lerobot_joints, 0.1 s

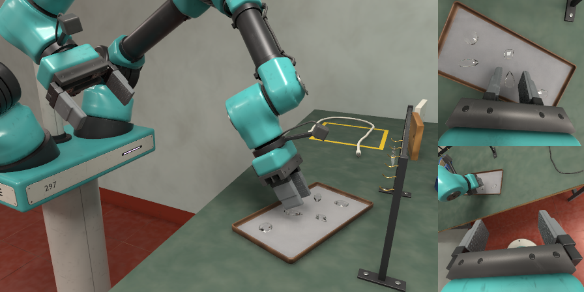R joints -8 4 138 68 -16 115, 439 -234 234, 71 9 -69, -7 -98 -19, 94. L joints -18 58 83 111 -27 70, 718 -29 44, 55 -1 -84, -3 -100 -1, 33. Camera 902 -656 377, -47 82 -34, 87 49 0
{"right_j1.pos": -8.5, "right_j2.pos": 3.7, "right_j3.pos": 137.6, "right_j4.pos": 67.9, "right_j5.pos": -16.4, "right_j6.pos": 115.0, "right_grip.pos": 100, "left_j1.pos": -18.0, "left_j2.pos": 57.9, "left_j3.pos": 82.8, "left_j4.pos": 110.7, "left_j5.pos": -27.5, "left_j6.pos": 70.3, "left_grip.pos": 35}

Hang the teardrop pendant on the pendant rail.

{"right_j1.pos": -8.5, "right_j2.pos": 3.7, "right_j3.pos": 137.6, "right_j4.pos": 67.9, "right_j5.pos": -16.4, "right_j6.pos": 114.9, "right_grip.pos": 100, "left_j1.pos": -18.0, "left_j2.pos": 58.1, "left_j3.pos": 82.7, "left_j4.pos": 110.5, "left_j5.pos": -27.3, "left_j6.pos": 70.6, "left_grip.pos": 35}
